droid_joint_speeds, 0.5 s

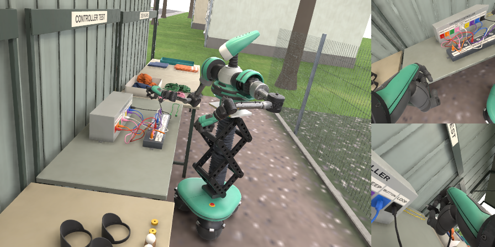R joints 11 22 -23 113 -65 -95 60, 472 -355 1004, 25 -74 -63, 41 -51 76, 2, tips 18 35 106, 18 59 108, 6 46 62, -10 43 56, -22 42 51. L joints 78 80 -74 82 120 -66 -29, 487 406 1041, -16 -25 -95, -86 51 1, 12, tips 17 -28 106, 17 -66 108, 7 -44 74, -9 -40 66, -21 -39 60. Torso joints 314. Base. Camera 1374 1583 1646, -51 -78 -36, -86 50 13

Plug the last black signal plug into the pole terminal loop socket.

[-0.12, 0.31, -0.36, 0.29, 0.01, 0.27, -0.54, 1.00, 0.000, 0.004, -0.002, 0.000, -0.004, -0.004, 0.000, 0.000, 0.000, 0.000, 0.000, 0.000, 0.000, 0.000, 0.000, 0.00, 0.00, 0.00, 0.00, 0.00, 0.00, 0.00, 0.87, 0.000, 0.000, 0.000, 0.000, 0.000, 0.000, 0.000, 0.000, 0.000, 0.000, 0.000, 0.000, 0.000, 0.000, 0.000, -0.001, 0.000, 0.000, 0.000]
